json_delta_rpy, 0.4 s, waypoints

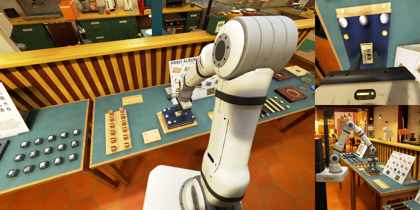R 485 91 67, 1 -1 -100, 91 42 1, 37. Base. Head 9 49. Camera 1 162 667, 65 10 -75, 16 -99 0

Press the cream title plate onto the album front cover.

{"arm": {"position": {"x": -0.8, "y": -0.1, "z": 10.1}, "rotation": {"roll": 0.1, "pitch": 0.1, "yaw": 0.0}, "grip": 0.42}, "head": {"pan": -0.1, "tilt": 0.0}}
